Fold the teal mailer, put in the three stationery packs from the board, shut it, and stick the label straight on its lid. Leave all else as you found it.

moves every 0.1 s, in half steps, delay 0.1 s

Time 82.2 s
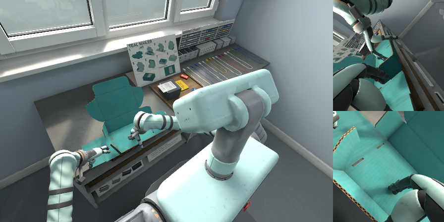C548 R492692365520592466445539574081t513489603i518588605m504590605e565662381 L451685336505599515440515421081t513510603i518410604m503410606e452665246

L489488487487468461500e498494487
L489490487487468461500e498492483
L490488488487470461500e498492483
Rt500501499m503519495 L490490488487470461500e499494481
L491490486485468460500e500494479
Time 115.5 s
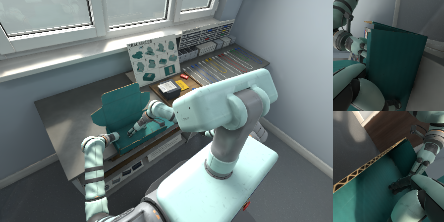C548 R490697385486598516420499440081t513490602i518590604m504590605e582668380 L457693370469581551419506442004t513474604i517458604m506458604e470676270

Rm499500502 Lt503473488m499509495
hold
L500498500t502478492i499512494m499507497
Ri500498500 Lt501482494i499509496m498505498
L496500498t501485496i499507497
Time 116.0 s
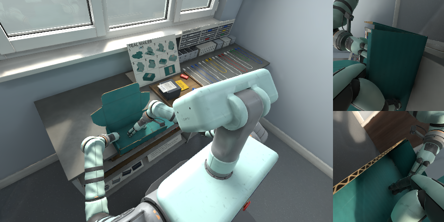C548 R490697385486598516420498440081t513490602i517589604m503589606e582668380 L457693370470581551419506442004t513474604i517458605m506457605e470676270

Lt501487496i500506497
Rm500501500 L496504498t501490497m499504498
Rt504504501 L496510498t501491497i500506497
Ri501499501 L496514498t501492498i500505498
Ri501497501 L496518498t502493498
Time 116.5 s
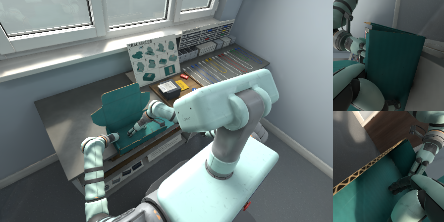C548 R490697385486598516420499440081t513490602i517588604m503590605e582668380 L457693370470580551418506442005t512474604i517457605m503456605e470676269

L496520500
Ri501496501 L496520500
Ri501495501m501500500 L496522500m501503498
Ri501494501 L496524500
Ri501493502 L494524499e513506498
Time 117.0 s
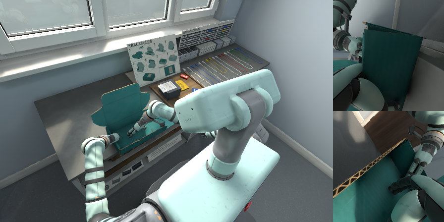C548 R490697385486598516420499440081t512490602i517588604m503590605e582668380 L458695370470581550419506442005t511474604i517457605m503457605e470676269

Ri501490503 Lm500503499
Ri501488503
Rt505504501i501489503 Li500504499
Ri501488503
Ri501488503
Ri501487502m500499500
hold
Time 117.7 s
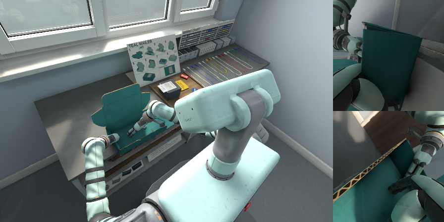C548 R490697385486598516420498440081t512490602i517587605m503590605e582668380 L458695370470582550419506442005t511474604i518457605m503456605e471676270

hold
R501518503502500496500t506504501
Ri502487503
hold
Rm500501500
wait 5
Ri503487503
Rt505504501
Rt505504500 L494510499t501496499i500502499m500502499
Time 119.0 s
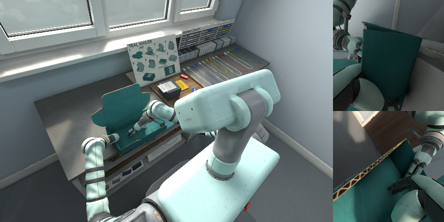C548 R490697385486598516420498440081t513490603i517587605m503590605e582668380 L458695370470582550419506442005t511474604i518457605m503456605e471676270

Rt504504500 L494492499t499500500i500501500m500501500
L496484500504502502500t500501500i500499500m500499500
Lt500502500i500499500m500499500
R503518499 Lt500503500i500499499m500498499
Lt500504500i500498499m500498499
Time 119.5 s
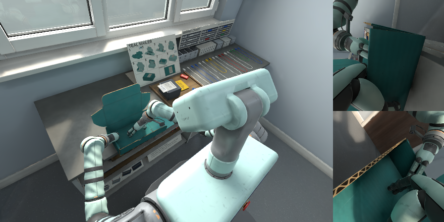C548 R489697385486598516420498440081t514490602i518587605m503590605e582668380 L457693370470581550418505442009t511475604i518454606m503454606e470676270

Lt501509500i500485500m500489499
L500498500t501513500i500483499m500486499
Ri501488502 L504484493t502517501i499478499m500483500
Rt502504501 L514458482t501519501i499481500m500483501
Ri501488502 L516448475500504491500t501517500i500482500m500480500e486496488
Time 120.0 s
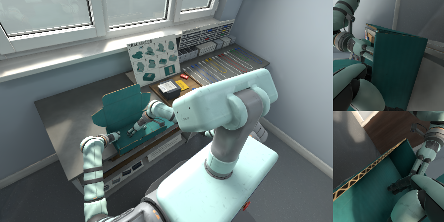C548 R489697385486598516420498440081t514491602i518586605m503590605e582668380 L457691369470581551418505442037t512488604i518437605m503440605e469676269

L511452472503512477500t501515499i500483500m500480500e477490488
L504458475504518468500t501511498m500481499e469486486
L502462476504520463500e467484489
L499470481502506462500i500496499
L493482492497484462500
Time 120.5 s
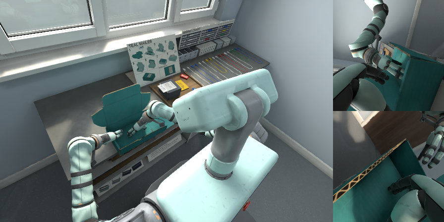C548 R489697385486598516420498440081t514491602i518586605m503590605e582668380 L461679362493583555416525452081t513509603i518414605m503412605e463673265

L490490497494468460500
L488492498492464460500
L487494500491464461500
L487494500491462461500
L489494499493462462500e532516492
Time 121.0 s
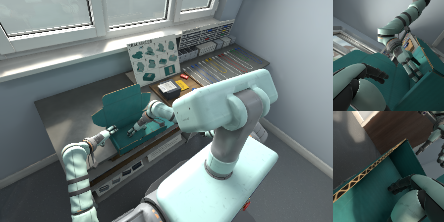C548 R489697385486598516420498440081t514491602i518586605m503590605e582668380 L458676360512585551450550430081t513511603i518411604m503410605e465675261

L489494499493464462500e534516496
L489494499491464461500
L488494498491462461500
L488494498493462462500
L488494498493464462500
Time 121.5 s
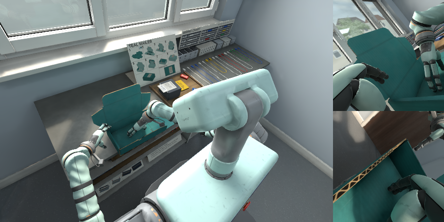C548 R489697385486598516420498440081t514491602i518586605m503590605e582668380 L455674359525582552498554416081t513511603i518411604m503410605e473678259

L489494499491464461500e536512505
L489494499491464461500e533510506
L488494496491462461500e516504495
L488494496491462461500e511504492
L490494497494464460500e506502494
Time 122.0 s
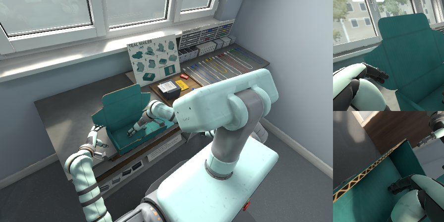C548 R489697385486598516420498440081t514491602i518586605m503590605e582668380 L452672358535574557546539420081t513511603i518411604m503410605e480681259

L489494499494464460500e498500492
Rt502504500 L489494499491464461500e501500498
L490494497491462461500e503500504
L483496502496474461500e488498505
Rt502504501 L468500513504494463500e468490510
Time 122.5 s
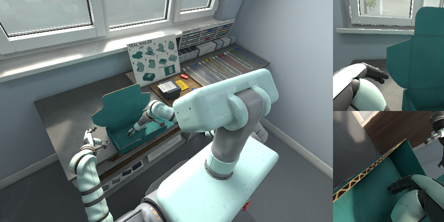C548 R490697385486598516420498440081t514491602i518586605m503590605e582668380 L449670358541564565580510441081t513511603i518411604m503410605e481681258

L460502524513512468500
L462504532520528475500
L480504537520528484500
L516500542513518489500
L541498529506508494500
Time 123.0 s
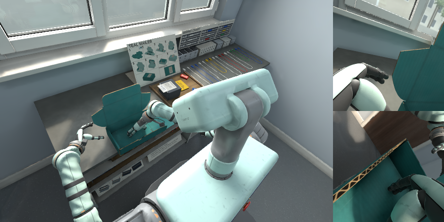C548 R489697385486598516420498440081t514490602i518586605m503590605e582668380 L443671366564543563570500429081t513511603i518411604m503410605e469676262

L545496497503500499500
L542496477502492501500
L542498473500484500500
Rt501504501 L545498479500478500500e559520470
L551498489500476500500e561518476
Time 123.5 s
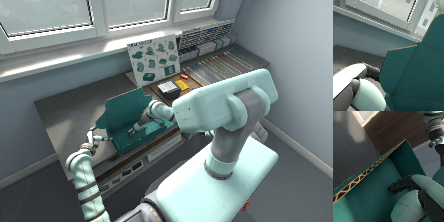C548 R489697385486598516420498440081t514490602i518586605m503590605e582668380 L453671364562540567573500432081t513511603i517410604m503410605e478680259

L552498501500476500500i501502501e565514489
L551498511500476500500e569510503
L549498522500476500500i501505502m501502501e568508516
L545498531500476500500e567506527
L525498520i502506502e521502511
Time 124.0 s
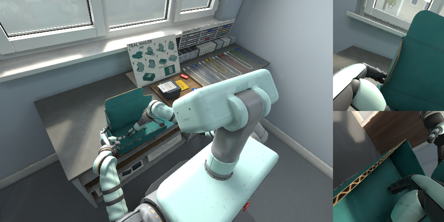C548 R489697384486598516420498440081t513490602i517586605m503590605e582668380 L466670366542540581589500454081t513511603i517408603m503410605e496683258

L497498496499506502500i502507502e443496474
L475500480499520502500i502507503e396488453
L462500477500524500500e390480455
L457498486500524500500e396470465
L455498494500524500500m500499500e400462476
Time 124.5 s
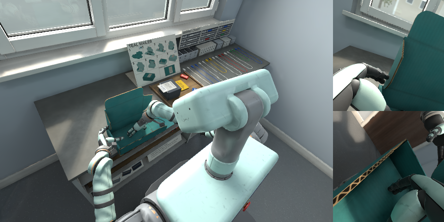C548 R489697384486598516420498440081t513491602i517586605m503590605e582668380 L463671363550541577584500445081t513511603i519413605m504411606e483681252

L465498497500518500500i500501500e424468484
L482498499i499497499e465484493
Li499496499e491496500
hold
hold
hold
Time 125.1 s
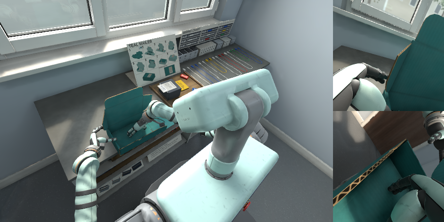C548 R489697384486598516420498440081t513491603i517586605m503590605e582668380 L457670362557541571578500437081t513511603i518412604m504410606e468675248

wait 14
Ri502488502
hold
hold
hold
Ri502487503
hold
Ri502488503
Rt502504500
hold
hold
hold
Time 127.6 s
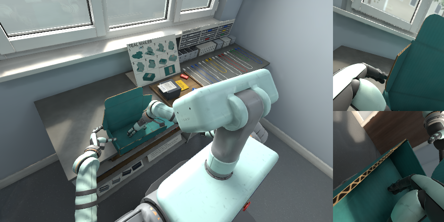C548 R489697385486598516420498440081t514491602i518586605m503590605e582668380 L457670363557541571578500437081t513511603i518412605m504410606e468675248

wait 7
Ri502488502
hold
L499498493499500502500
L493498458493504510500
L486496424489508521500
L488498442495518531500
R502518501 L493500476505530537500
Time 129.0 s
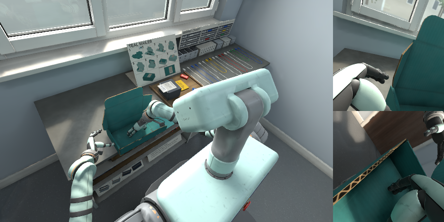C548 R489697385486598516420498440081t514491602i518586605m503590605e582668380 L455670354555549568576504435081t513511603i518412605m504410606e465672240

L493500496510536537500
L494500499511536535500e446454494
L494500499511536535500
L494500499511536538500
L494498499511536538500
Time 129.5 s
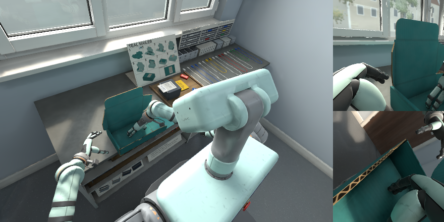C548 R489697385486598516420498440081t514491602i518586605m503590605e582668380 L454671350555563555546532417081t513511603i518412605m504410606e451660235

L498498499511536535500
L498500499512536536500
L496500498511536538500
L496500498510534537500
L498500499510534537500
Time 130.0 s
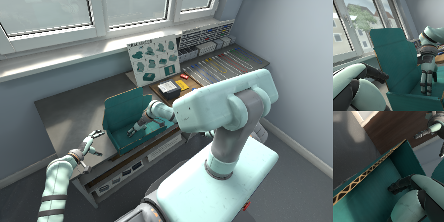C548 R489697385486598516420498440081t514491602i518586605m503590605e582668380 L452672349547576545502550413081t513511603i518412605m504410606e447658239

L498500499510536537500
L496500498511536535500
L496500498511536535500
R504514502 L496500498511536538500
R504490502t501503501 L498500499511534538500
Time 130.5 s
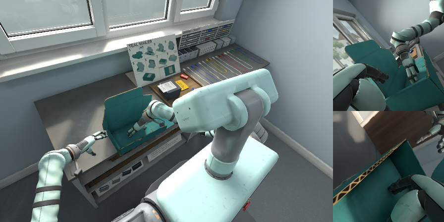C548 R489697385486598516420498440081t514491602i518586605m503590605e582668380 L451672348533586540456551426081t513511603i518412605m504410606e444656246

R506458506t501503501 L503500499510534537500
R529422518t499499501i501495501 L522494510503530536500
R560408532502498501500t498497501i499509499e540466544 L548488526499522536500
R588428543505498503500i498513498e569474532 L575484547492508532500e492494562
R609454547507498504500t499498500i498511497e595480517 L595482564488496527500e496494584
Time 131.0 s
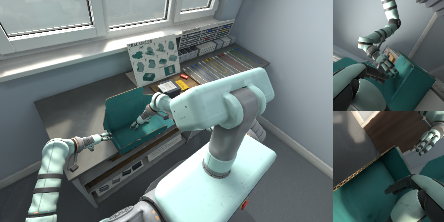C548 R493686388487598517420500440077t514493603i520576607m503590605e587663387 L452673350515591539424536446081t513511603i518412605m504410606e440653253

R617468549508498506500t500499500i499506498e608482506 L600484572486492526500e500488602
R614472545508500506500e607482496 L594494571484492526500e509488611
R599480519507500504500t500499500 L563530561486492522500
R585488489505500503500 L528570549489492517500
R587496456504500502500e588498454 L505600530494496508500
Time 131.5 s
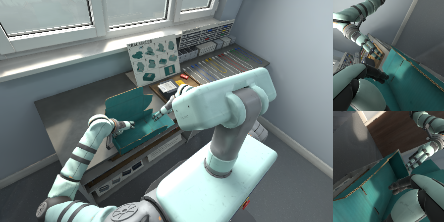C548 R524674400481595524421499439081t513490603i518589604m503590605e614658387 L476673369487596525420505441081t513511603i518412605m504410606e441651279

R590504437504500502500e592504434 L493608512
R565528451504500502500e564514432 L493580501
R534552475e528526440 L497546496
R514568491e505534448 L498534499
R506570501e494532456 L498528499
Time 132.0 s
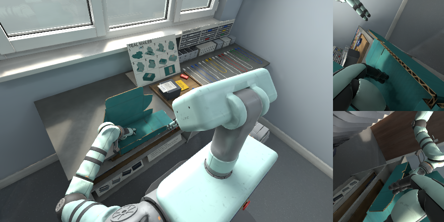C548 R543680390478594527421499439081t513489603i518589604m503590605e633661371 L476695373483596522421500439081t513511603i518412605m504410606e449659280

R502544501 L499518497
Li501499500
hold
Li502499500m501500500
R500498500
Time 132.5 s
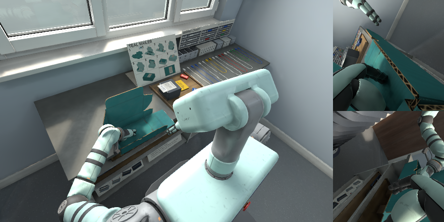C548 R543690390479594527421499439081t513489603i518589604m503590605e633665365 L476697373484596523421502439081t512511603i516411604m502410605e450660280

Lt502499501i503499500m502500500
R499498502
hold
Lt503498500i503499500
Li504499500m502501500
hold
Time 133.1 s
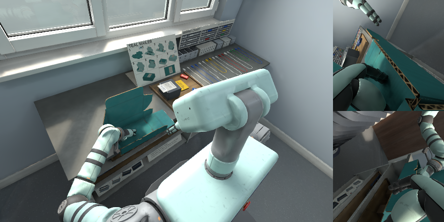C548 R543690390479594527421500439081t513489603i518589604m503590605e633665365 L476697373484596523421502439081t512511603i517411604m503410605e450661280

hold
Lt503497501
Lt503496501
Lt503495501
Lt503494501
Lt504493502i504500500
hold
Lt504494501m500503501
Lt504494501
Lt504495501m500503501
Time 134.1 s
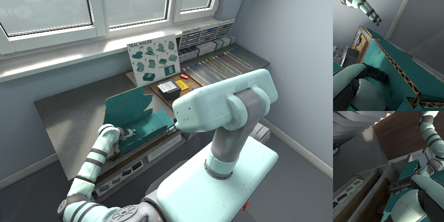C548 R543690390479594527421500439081t513489603i518589604m503590605e633665365 L476697373484596523421501439081t513511602i517410604m504409605e450660280

Li504501501
hold
Li504502501
Lm499504501
R496498503
R488500518
R478504536
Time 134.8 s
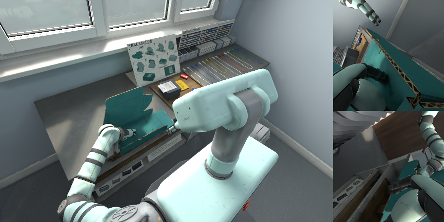C548 R543690391479594527421500439081t513489603i518589604m503590605e632665365 L476697373484596523421501439081t512511602i518410604m503410605e450660280

R472502544
R467498544e460502533
R461496536m500499500e453504532 Li504502501m500504502
R454494527500500500500e452502531
R449494516497500496500e447500531
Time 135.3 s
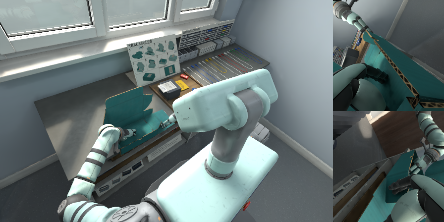C548 R533691401479594526421500439081t513489603i518589604m504590605e623666374 L476697373484596523421501439081t513511602i518410604m503410605e450660280

R446496503492500494500m499500500 Li503502501m500503501
R447496492483500489500
R451496485477500483500m498501500
R459496478475502480500
R467496473473502479500m499502500
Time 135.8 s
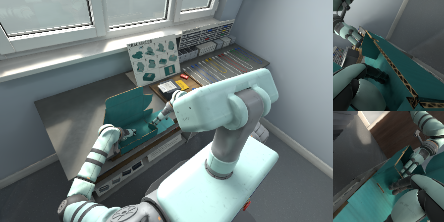C548 R520690400490599513421500439081t513489603i518589604m503588606e608663384 L476697373484596523421501439081t513511602i518411604m503411606e450660280

R475496471473500479500
R479498466474500481500m501500500 Li502502501m500503500
R488498459474500481500
R496500457475500482500i500502499
R499500472485500490500e486502501
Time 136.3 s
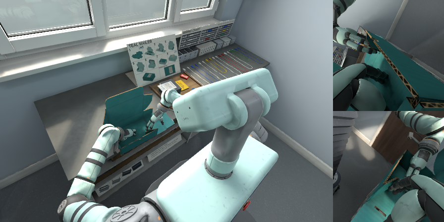C548 R515690390510599488421500439081t513489603i517588605m503590605e597658391 L476697373484596523421501439081t513511602i518411604m503411605e450660280

Ri501502499e492506498 Lm501502501
R501498498498500499500i502503499
R501498498 Lm501501501
Ri503503499 Lt504495501
Ri503504499
Lm501501500
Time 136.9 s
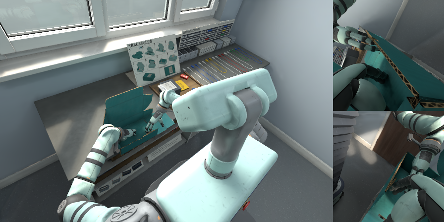C548 R515690387513598483420500439081t513489603i516588604m503590605e595659391 L476697373484596523421501439081t513511602i518411604m503411605e450660280

Ri504503499 Li501503501
Ri504502499
R500498500502498501500i504501499
R502498517511498508500i504500500 Lm501501500
R504496539520498518500i503498501
R510496544525498520500i501496501
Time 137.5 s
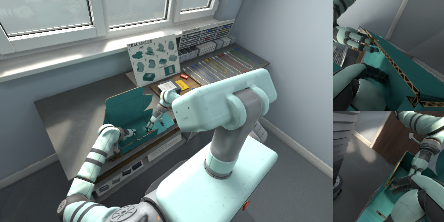C548 R515690389511599487421500439081t513489603i519589603m503590605e596659391 L476697373484596523421501439081t513510602i518410604m503411605e450660280

R518498539527500521500i500495502 Lt505495501m501500501
R523500533529500522500i499494502 Li501504502
R529500527527500521500i499494502e543522466
R538500523527500521500i498503500e548524458
R542502523526500519500i499507498 Li501504501
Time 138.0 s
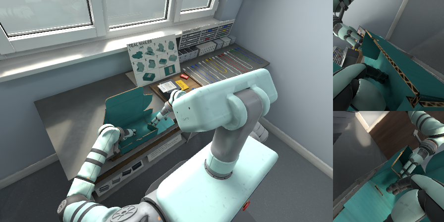C548 R521690400488598514421499439081t513489603i519581606m503589605e606663385 L476697373484596523421501439081t513510602i518411604m503411605e450660280

R540498549i499507498
R533496579499500497500 Lt505495501
R519496596488500489500 Li502502501
R506496599484500487500i500501500
R489496596489500492500e435466549 Li502501500m502498500
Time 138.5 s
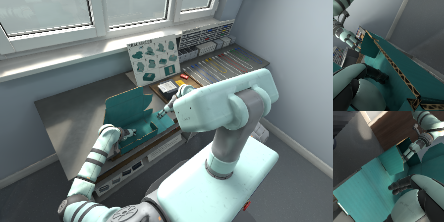C548 R529690419486598517421500439081t513489603i518589604m503589605e612660387 L476697373484596523421501439081t513510602i518413605m503412606e450660280

R473496592496502495500 Li502501500
R454498582
R438498569 Li502500500m501498500
R429498535
R428498500 Lm501497500
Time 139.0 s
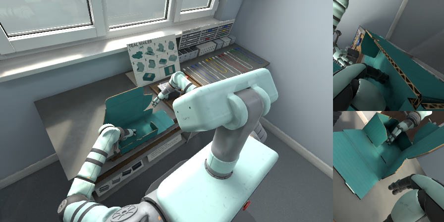C548 R520690440489599513421499439081t513489603i518589604m503589605e590650398 L476697373484596523421501439081t513510602i518412605m504411605e450660280

R452496488 Lt504496501
R483498493 Li501500500
Li501499500
hold
hold
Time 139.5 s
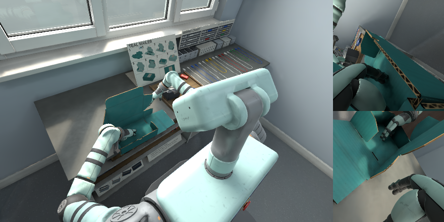C548 R510690440490599514421500439081t513489603i518589604m503589605e581648399 L476697373483596523421501439081t513510602i518411604m504411605e450660280

Lm501497500
Lt503496501
hold
Lm501497499
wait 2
Lm500498500
Lm499501501
Lm499502501
hold
Li503501500m500503500
Lm500504500
